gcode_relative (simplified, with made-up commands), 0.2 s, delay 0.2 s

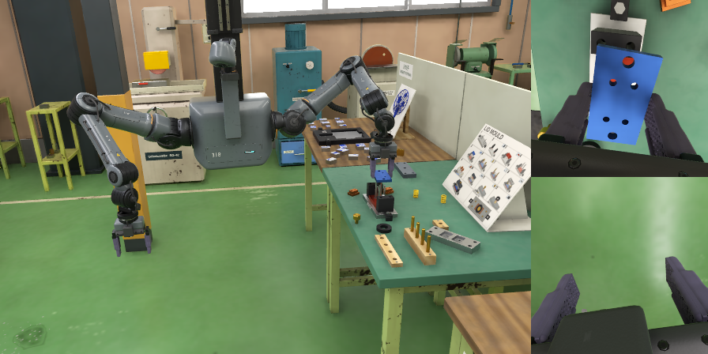R 363 -393 782, 0 0 -100, 0 -100 0, 94. L 274 545 949, 0 0 -100, 16 99 0, 55. Base. Camera 1799 -88 1574, -93 11 -36, 14 99 -4

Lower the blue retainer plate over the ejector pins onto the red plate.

T2 G91 G1 X2.3 Y-1.6 Z-0.9 A-0.1 B0.1 C0.7 S45.7
